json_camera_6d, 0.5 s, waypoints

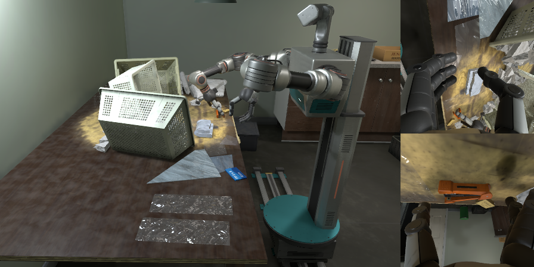R 114 -151 1899, 53 71 47, -24 -40 88, 126, tips 0 -76 145, 23 101 131, 0 74 147, -23 101 131. L 171 -83 1432, -48 80 37, -88 -44 -19, 36, tips 0 27 144, 23 -26 147, 0 -26 147, -23 -26 147. Base. Camera 1429, 1 -91 -41
{"right": {"position": [0.114, -0.151, 1.899], "rotation": [-0.815, 0.578, 0.036, -0.244, -0.399, 0.884], "gripper": 0.126, "thumb": [0.000, -0.076, 0.145], "index": [0.023, 0.101, 0.131], "middle": [0.000, 0.074, 0.147], "ring": [-0.023, 0.101, 0.131]}, "left": {"position": [0.171, -0.083, 1.432], "rotation": [-0.011, 0.411, -0.912, -0.877, -0.441, -0.188], "gripper": 0.036, "thumb": [0.000, 0.027, 0.144], "index": [0.023, -0.026, 0.147], "middle": [0.000, -0.026, 0.147], "ring": [-0.023, -0.026, 0.147]}, "base": [0.000, 0.000, 0.000]}

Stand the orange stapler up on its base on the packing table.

{"right": {"position": [0.114, -0.130, 1.908], "rotation": [-0.798, 0.601, 0.050, -0.244, -0.398, 0.884], "gripper": 0.126, "thumb": [0.000, -0.075, 0.145], "index": [0.023, 0.105, 0.126], "middle": [0.000, 0.074, 0.147], "ring": [-0.023, 0.105, 0.126]}, "left": {"position": [0.172, -0.083, 1.432], "rotation": [-0.012, 0.411, -0.912, -0.878, -0.441, -0.188], "gripper": 0.036, "thumb": [0.000, 0.027, 0.145], "index": [0.023, -0.026, 0.147], "middle": [0.000, -0.026, 0.147], "ring": [-0.023, -0.026, 0.147]}, "base": [0.000, 0.000, 0.000]}
